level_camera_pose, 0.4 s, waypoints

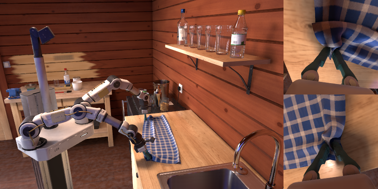R 19 750 1066, 48 87 1, 2 0 -100, 5. L 11 751 1594, 7 100 0, 2 0 -100, 5. Camera 1678, -1 32 95, 100 3 0
R505687517548587501502500400005 L503688648507600500502500400005

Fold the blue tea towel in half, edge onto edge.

R505687517548587501502500400000 L503687649507600500502500400006
